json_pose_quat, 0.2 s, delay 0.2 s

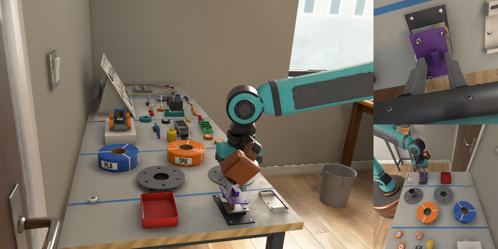R 598 -118 68, 0 0 -100, -99 -11 0, 30. Base. Camera 818 615 494, -11 -94 -32, -99 10 4
{"arm": {"position": [0.598, -0.118, 0.068], "rotation": [0.000, 0.746, -0.666, -0.001], "gripper": 0.030}, "base": [0.000, 0.000, 0.000]}

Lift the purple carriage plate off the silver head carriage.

{"arm": {"position": [0.598, -0.118, 0.062], "rotation": [-0.001, 0.746, -0.666, -0.001], "gripper": 0.000}}
